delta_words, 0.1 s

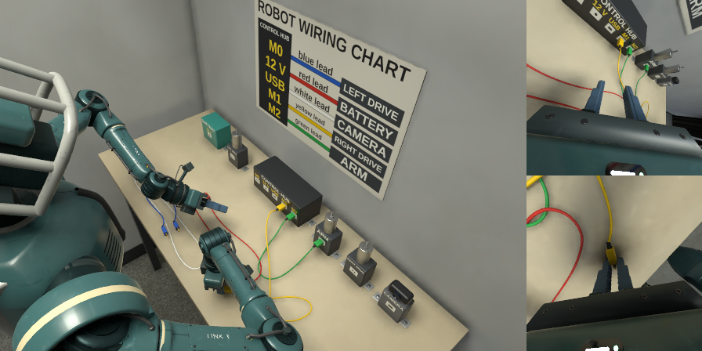R -121 935 510, 0 100 -2, -18 -2 -98, 12. L -133 832 713, 80 58 11, 50 -57 -65, 34. Base. Camera 954, 0 70 72, 100 0 0

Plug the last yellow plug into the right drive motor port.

R right 0 close 12
